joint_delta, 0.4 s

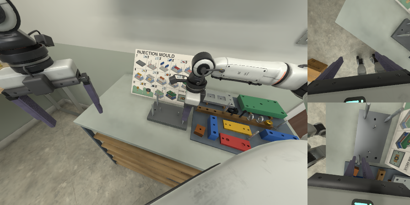R joints 87 69 -86 123 -90 92 5, 372 -296 87, 0 0 -100, 75 -66 0, 24. L joints 107 31 -87 98 107 -100 69, 436 115 223, 0 0 -100, 0 -100 0, 128. Torso joints 376. Base. Camera 145 -32 488, 65 -28 -70, -39 -92 0

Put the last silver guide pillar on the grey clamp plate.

R521498519498527529501500 B500500500
